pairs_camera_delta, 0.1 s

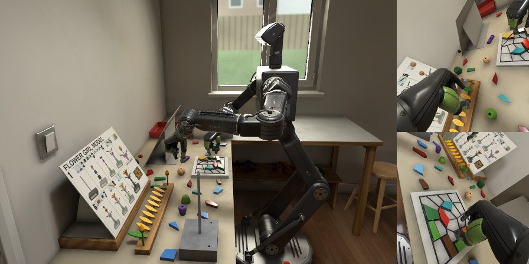R 79 111 1539, 2 95 31, -83 19 -53, 16, tips 16 25 125, 15 68 126, 6 43 74, -10 40 66, -22 39 60. L -83 112 1200, 2 95 31, 60 24 -76, 17, tips 15 -24 124, 15 -70 125, 7 -44 74, -9 -40 66, -21 -39 59. Base. Camera 1438, -2 -95 -31

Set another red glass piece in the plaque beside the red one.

R: position x=-11 y=-14 z=+39 rotation rx=-0.5 ry=-6.5 rz=-2.2 grip=-1 thumb thumb_x=+0 thumb_y=+0 thumb_z=+0 index index_x=+0 index_y=+0 index_z=+0 middle middle_x=+0 middle_y=+0 middle_z=+0 ring ring_x=+0 ring_y=+0 ring_z=+0 little little_x=+0 little_y=+0 little_z=+0 | L: position x=+0 y=+0 z=+1 thumb thumb_x=+0 thumb_y=+0 thumb_z=+0 index index_x=+0 index_y=+0 index_z=+0 middle middle_x=+0 middle_y=+0 middle_z=+0 ring ring_x=+0 ring_y=+0 ring_z=+0 little little_x=+0 little_y=+0 little_z=+0 | base forward=+0 left=+0 turn_left=+0.0
